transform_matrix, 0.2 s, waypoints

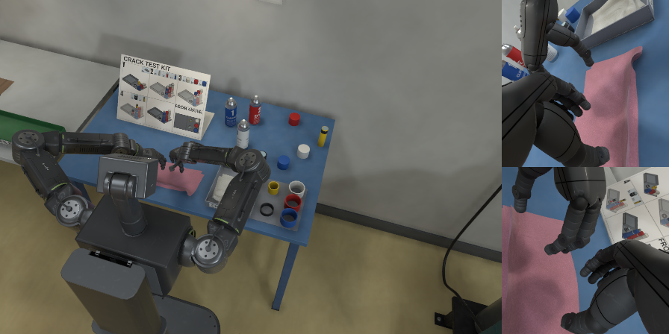R 512 98 79, 4 2 -100, 61 79 4, 48, tips 13 9 105, 18 70 105, 3 70 106, -10 70 102, -23 71 92. L 465 178 79, 4 -1 -100, -61 79 -3, 48, tips 13 -9 104, 17 -70 106, 3 -70 105, -10 -70 102, -23 -72 92. Base. Camera -411 -411 1356, 62 14 -78, 28 -96 6
right matrix: -0.792 0.609 0.038 0.512 0.610 0.792 0.017 0.098 -0.020 0.037 -0.999 0.079; gripper: 0.048; thumb: 0.013 0.009 0.105; index: 0.018 0.070 0.105; middle: 0.003 0.070 0.106; ring: -0.010 0.070 0.102; little: -0.023 0.071 0.092
left matrix: -0.790 -0.612 0.040 0.465 -0.613 0.790 -0.012 0.178 -0.024 -0.034 -0.999 0.079; gripper: 0.048; thumb: 0.013 -0.009 0.104; index: 0.017 -0.070 0.106; middle: 0.003 -0.070 0.105; ring: -0.010 -0.070 0.102; little: -0.023 -0.072 0.092
base: 0.000 0.000 0.000

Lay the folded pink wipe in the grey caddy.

right matrix: -0.947 0.320 0.016 0.536 0.320 0.947 0.013 0.121 -0.011 0.018 -1.000 0.089; little: -0.023 0.072 0.092
left matrix: -0.946 -0.323 0.015 0.465 -0.324 0.946 -0.008 0.157 -0.012 -0.012 -1.000 0.084
base: 0.000 -0.001 0.000
